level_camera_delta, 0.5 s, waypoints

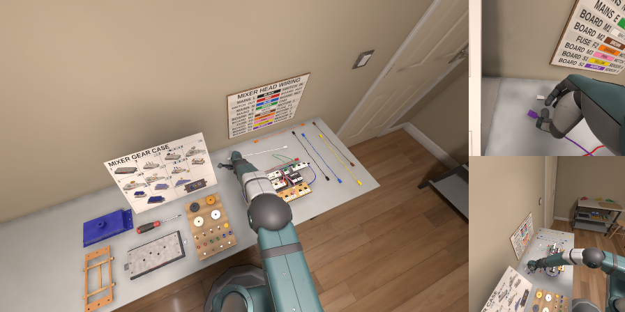R -22 875 495, -33 94 8, 23 0 97, 2, tips 17 32 105, 19 56 107, 7 44 73. Base. Head 82 58. Camera 930, 0 85 53, 100 0 0

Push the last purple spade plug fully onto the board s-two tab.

R500498499500500500499t500502501i499504501m500500502
